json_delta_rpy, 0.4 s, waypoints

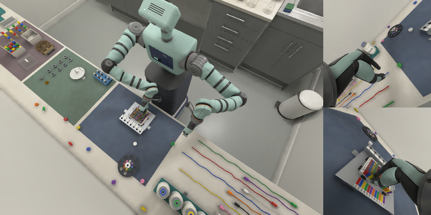R 421 75 38, 12 0 -99, 99 -7 12, 0, tips 13 33 105, 14 46 106, 6 37 57. L 402 399 191, 0 -1 -100, -100 -9 0, 7, tips 13 -25 104, 13 -53 106, 6 -37 62. Base. Camera 629 411 1012, -30 -24 -92, -59 81 -2

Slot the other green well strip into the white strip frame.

{"right": {"position": {"x": 3.1, "y": 0.0, "z": 0.1}, "rotation": {"roll": 0.1, "pitch": 6.1, "yaw": 0.0}, "grip": 0.01, "thumb": {"thumb_x": 0.8, "thumb_y": 6.4, "thumb_z": -1.9}, "index": {"index_x": 0.9, "index_y": -6.6, "index_z": -2.2}, "middle": {"middle_x": 0.0, "middle_y": 0.0, "middle_z": -0.1}}, "left": {"position": {"x": 0.1, "y": 0.1, "z": -0.1}, "rotation": {"roll": 0.1, "pitch": 0.0, "yaw": 0.0}, "thumb": {"thumb_x": 0.0, "thumb_y": -0.1, "thumb_z": 0.0}, "index": {"index_x": -0.2, "index_y": 0.1, "index_z": 0.0}, "middle": {"middle_x": 0.0, "middle_y": 0.0, "middle_z": 0.1}}, "base": {"forward": -0.1, "left": 0.1, "turn_left": 0.0}}
